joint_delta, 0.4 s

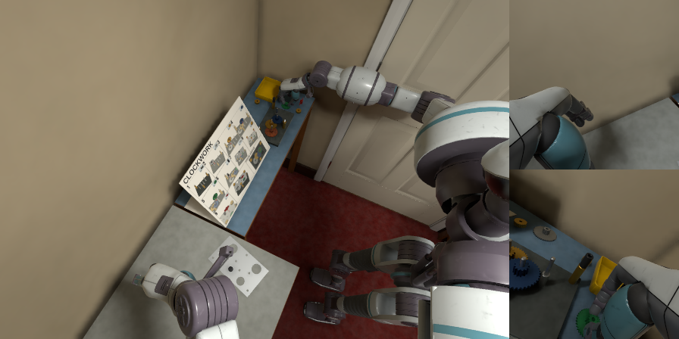R joints -10 51 20 94 51 -50 5, 502 -697 824, 2 0 -100, 97 -23 2, 3, tips 21 41 153, 24 75 155, 9 56 79. L joints 81 66 -67 128 55 -80 61, 595 249 1149, 0 0 -100, -100 0 0, 119, tips 21 14 152, 30 -130 154, 6 -130 154. Torso joints 553. Base. Camera 403 280 1897, 12 -47 -88, -96 -28 2

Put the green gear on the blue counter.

R486516523537510471513502t500498500i500501500m500500500 L500501500500500501500500t500500500i500500500m500500500 B500500500
